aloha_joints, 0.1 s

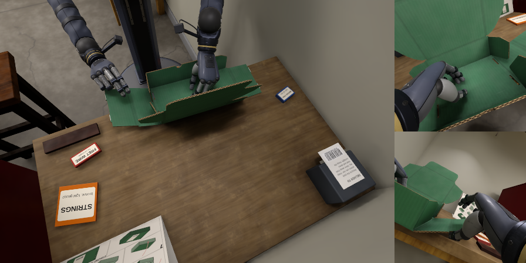R joints -27 9 -9 97 -2 28 11, 425 -153 67, 83 25 -50, 51 5 86, 76, tips 15 -1 124, 23 91 126, 6 90 126, -10 40 66, -22 39 60. L joints 0 16 -27 102 12 -50 34, 467 67 20, 4 -37 -93, -100 5 -6, 21, tips 15 -29 125, 23 -64 126, 6 -65 125, -10 -40 66, -21 -39 60. Torso joints 803. Base. Camera 844 -111 631, -35 19 -92, 39 92 5
[-0.006, 0.278, -0.477, 1.789, 0.212, -0.865, 0.599, 0.21, 0.015, -0.029, 0.125, 0.023, -0.064, 0.126, 0.006, -0.065, 0.125, -0.010, -0.040, 0.066, -0.021, -0.039, 0.060, -0.474, 0.151, -0.156, 1.693, -0.041, 0.489, 0.190, 0.79, 0.015, -0.001, 0.124, 0.023, 0.091, 0.126, 0.006, 0.090, 0.126, -0.010, 0.040, 0.066, -0.022, 0.039, 0.060, 0.803, 0.000, 0.000, 0.000]

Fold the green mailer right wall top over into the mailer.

[0.000, 0.276, -0.482, 1.758, 0.224, -0.863, 0.594, 0.28, 0.015, -0.029, 0.125, 0.023, -0.065, 0.125, 0.007, -0.077, 0.130, -0.010, -0.040, 0.066, -0.021, -0.039, 0.060, -0.499, 0.171, -0.156, 1.814, -0.025, 0.381, 0.214, 0.78, 0.015, 0.002, 0.125, 0.023, 0.091, 0.125, 0.006, 0.091, 0.126, -0.010, 0.040, 0.066, -0.021, 0.039, 0.060, 0.802, 0.000, 0.000, 0.000]
